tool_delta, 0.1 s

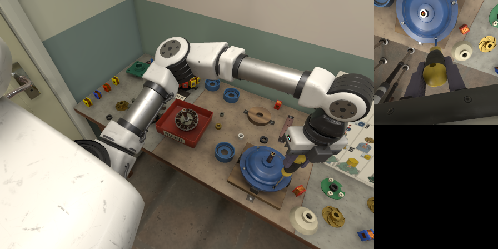R 272 474 263, -1 100 0, 100 1 2, 30. Base. Camera 1499, 0 77 63, 100 1 0

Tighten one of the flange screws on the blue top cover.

R501499504500499530490 B500500500
